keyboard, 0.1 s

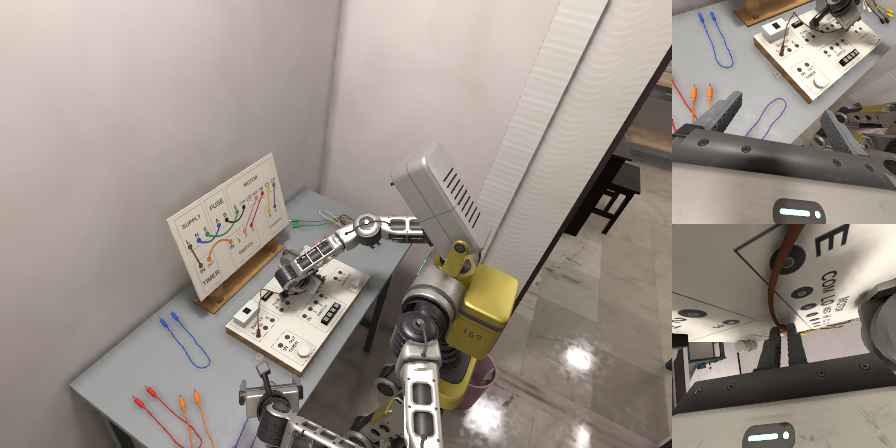R 72 1066 986, 52 62 59, -74 -1 67, 11. L -47 942 520, -14 64 76, 98 0 18, 110. Base. Camera 1960, 8 63 77, 99 -12 0

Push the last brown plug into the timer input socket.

R> r10 s1 x11
